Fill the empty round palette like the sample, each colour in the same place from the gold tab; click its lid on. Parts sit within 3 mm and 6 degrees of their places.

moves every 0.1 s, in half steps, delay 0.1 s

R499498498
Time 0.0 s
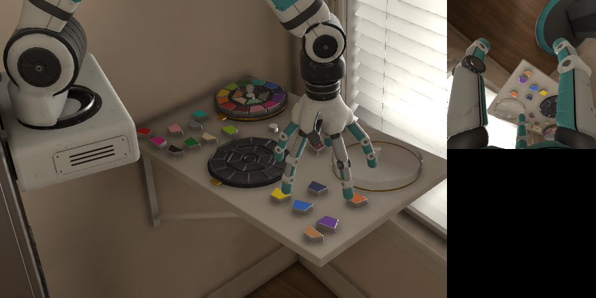C533 R533687515500600500463500593158t500410647i585472647m553573647r447573647l415472647e468546513

Rt500508503i496502502m498497502r503497502l504502502
Rt500537510i482508507m488484507r512485507l518508507
Rt500569507i461516510m475467510r526467510l538517510
Rt500590489i451520507m468457507r533458507l549522507
Rt500577476i454518502m471461502r530462502l545519502
Rt500544479i472511499m482476499r519477499l528512499
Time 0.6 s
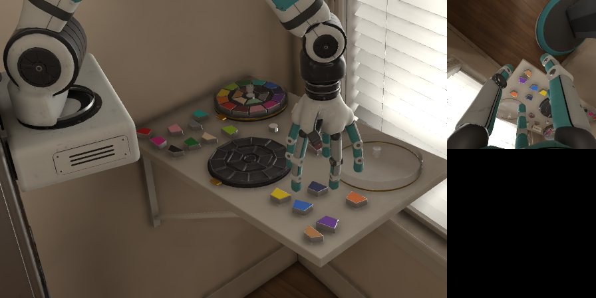C533 R533687515500600500463500593073t500477655i553486656m532545656r469546656l446487656e468546513

Ri493503500m496494500r505495500l508503499
Rt500505496i499500499m499498499r502498499l501500499
Rt500496502i490501491m497496491r502495491l510501491
Rt500488508i492499474m496494474r503492474l508498475
Rt500483510i499496458m500499458r498498459l502495458
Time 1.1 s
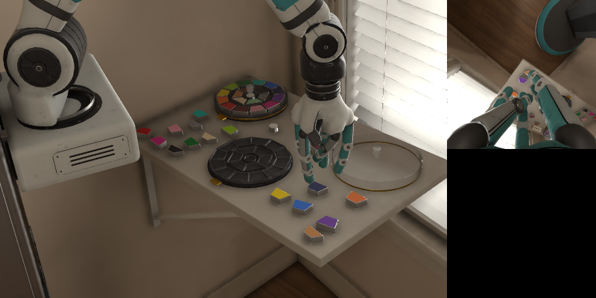C533 R533687515500600500463500593032t500521634i525496654m515521654r487523654l474497654e468546513

Rt500488508i505496465m504504463r496503465l496494465
Rt500491505i508496481m503506477r497505476l492495481
Rt500493504m502504494r498504493
Ri504498497m501502497r498503497l496499497
Rt500496502i502499496r499501498l498499496
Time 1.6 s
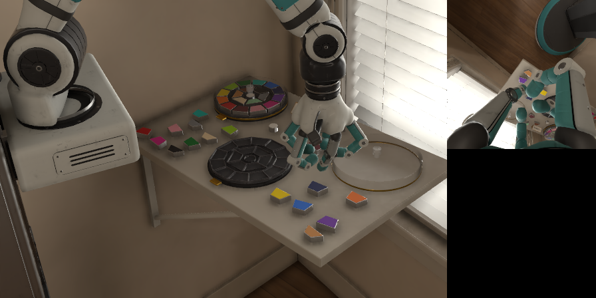C533 R533687515500600500463500593021t500504645i524492612m515521610r485521611l476492612e468546513

B504502500
B514506500
B526511500
R504502505 B534515500
B536516500
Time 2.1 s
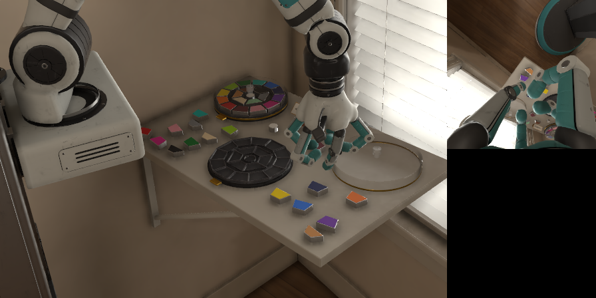C533 R536687518500600500463500593019t500500647i526491608m516521608r484522609l475491608e472546517

B531513500
B520508500
hold
hold
hold
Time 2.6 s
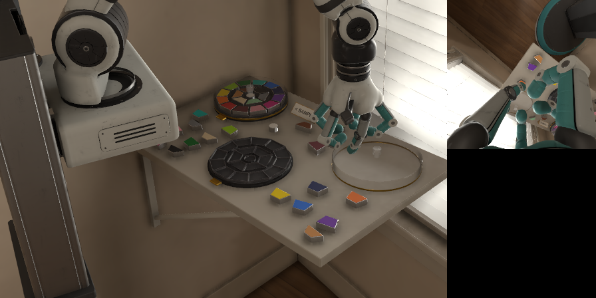C533 R548688530500600500463500593019t500500647i526491608m516521608r484522609l475491608e482546528

hold
hold
hold
hold
hold
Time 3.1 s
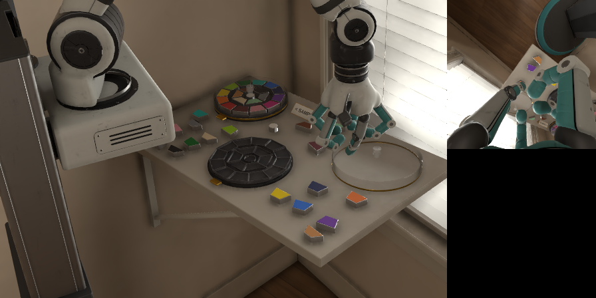C533 R547687529500600500463500593019t500500647i526491608m516521608r484522609l475491608e482546527

Rt500498500m498497501r502497501
Rt500489504m497496502r503496502
Rm497496502r503496502
Rt500489503m497496502r503496502
Rt500489503m497496501r503496502
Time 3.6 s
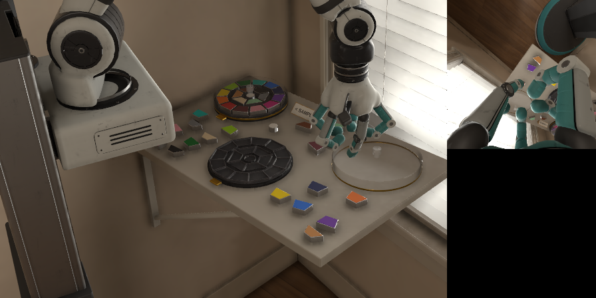C533 R547687529500600500463500593020t500492650i526491608m513518610r486518611l475491608e482546527

Rt500489502m497496501r503496501
Rt500489502m497495501r503496501
Rt500489501m497495501r503496501
Rt500489501m497495501r504496501
Rt500489501m496496501r504495501
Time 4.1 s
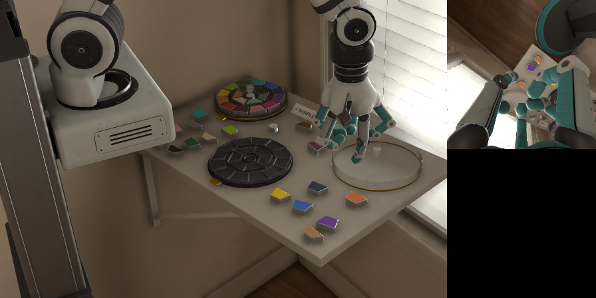C533 R547687529500600500463500593021t500475653i526491608m509512612r491513613l475491608e482546527

Rt500489500m497496501r503495501
Rt500491500m498498502r502497502
Rt500495499m498499503r502498503
Rt500500499m499500504r502500503
Rt500503498m499501504r501500503
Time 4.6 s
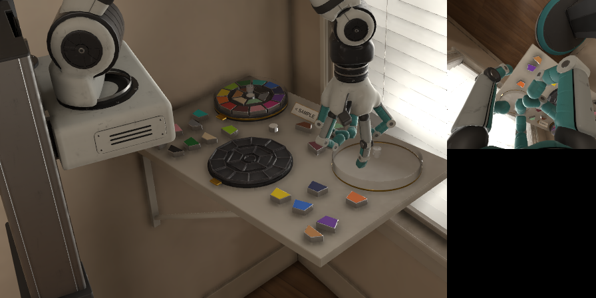C533 R547687529500600500463500593024t500460653i526491608m507507616r493508617l475491608e482546527

R496498498t500504498m499501504r501500504
Rt500504498m499501504r500500504
Rt500505498m500501504r500501504
R499498498t500505497m500501504r500501504
Rt500505497m500502504r500501504
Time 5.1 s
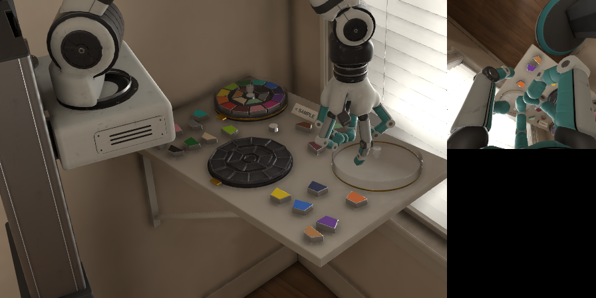C533 R547687529500600500463500593021t500467650i526491608m507508623r493509624l475491608e482546527

R498504504500504500500t500504497m500502504r500501504
R495516516500512500500t500505497m501502504r499502504
R490532534500522500500t500504497m501502504r499502504
R486550552500534500500m501502504r499502504
R481566566500546500500m501502504r499502504
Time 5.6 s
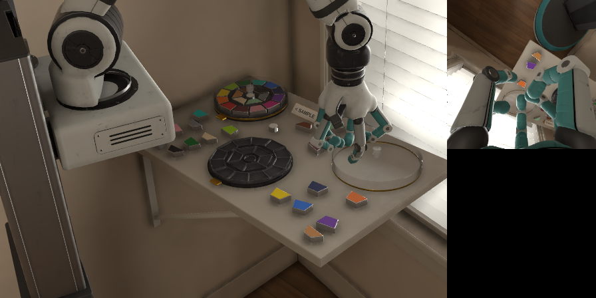C533 R546692535500600500475500597020t500474645i526491608m508511629r491512631l475491608e485547529

R481576576502554499500m501502504r499502504
R480582581502558499500m501502504r498502504
R479582583500558500500t500499501m502502504r498502504
R477582584500558500500m502502504r498502504
R479582583502558499500m502502504r498503504
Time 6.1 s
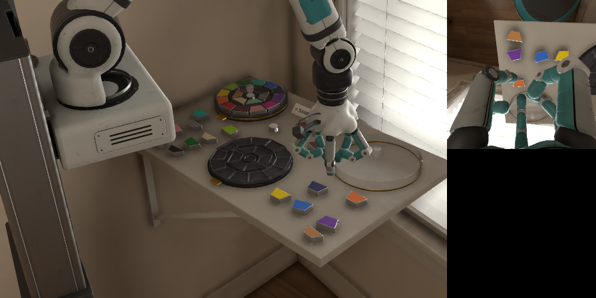C533 R542712554499600499520501598024t500475644i526491608m510514635r489515637l475491608e496559542

R480578577502556499500m502502504r498503504
R482570570502550499500m502502503r498503503
R486554555502540499500m502503503r498503503
R489536536502528499500m502503503r498503503
R493520518502516499500m502503503r498503503
